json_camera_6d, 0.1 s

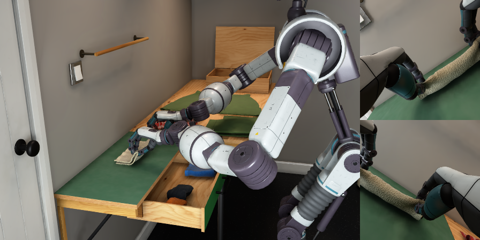R -129 70 1890, -55 77 33, -83 -56 -7, 1, tips 23 48 152, 29 71 154, 6 68 155. L -184 134 1709, -50 72 48, 75 64 -16, 0, tips 21 -47 153, 29 -69 155, 6 -67 154. Base. Camera 1491, -2 -95 -31
{"right": {"position": [-0.129, 0.070, 1.890], "rotation": [-0.131, 0.306, -0.943, -0.828, -0.557, -0.066], "gripper": 0.001, "thumb": [0.023, 0.048, 0.152], "index": [0.029, 0.071, 0.154], "middle": [0.006, 0.068, 0.155]}, "left": {"position": [-0.184, 0.134, 1.709], "rotation": [0.424, -0.280, 0.861, 0.752, 0.638, -0.163], "gripper": 0.000, "thumb": [0.021, -0.047, 0.153], "index": [0.029, -0.069, 0.155], "middle": [0.006, -0.067, 0.154]}, "base": [0.000, 0.000, 0.000]}

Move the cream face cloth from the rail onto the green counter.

{"right": {"position": [-0.109, 0.081, 1.887], "rotation": [-0.132, 0.308, -0.942, -0.811, -0.580, -0.076], "gripper": 0.000, "thumb": [0.024, 0.062, 0.147], "index": [0.029, 0.061, 0.150], "middle": [0.006, 0.061, 0.151]}, "left": {"position": [-0.165, 0.145, 1.706], "rotation": [0.423, -0.274, 0.863, 0.738, 0.657, -0.153], "gripper": 0.000, "thumb": [0.023, -0.062, 0.147], "index": [0.029, -0.056, 0.150], "middle": [0.006, -0.063, 0.152]}, "base": [0.000, 0.000, 0.000]}
